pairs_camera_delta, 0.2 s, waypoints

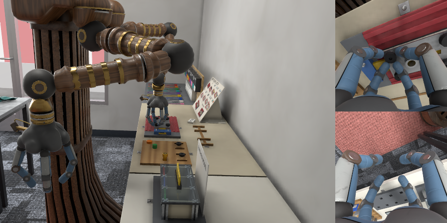R -349 199 821, -5 96 29, 93 -6 37, 60, tips 0 -40 179, 40 0 179, 0 40 179, -40 0 179. L -69 70 1784, -5 95 29, -45 -29 85, 31, tips 0 27 178, 28 -9 178, -6 -24 176, -23 -4 176. Base. Camera 644, 5 -96 -29

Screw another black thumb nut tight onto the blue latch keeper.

R: position x=+0 y=+0 z=+0 grip=-1 thumb thumb_x=+0 thumb_y=+0 thumb_z=+0 index index_x=+0 index_y=+0 index_z=+1 middle middle_x=+0 middle_y=+0 middle_z=+1 ring ring_x=+0 ring_y=+0 ring_z=+1 | L: position x=+0 y=-11 z=-3 grip=+3 thumb thumb_x=+0 thumb_y=+1 thumb_z=+0 index index_x=+1 index_y=+4 index_z=+0 middle middle_x=+2 middle_y=-2 middle_z=+1 ring ring_x=-3 ring_y=+1 ring_z=+1 | base forward=+0 left=+0 turn_left=+0.0
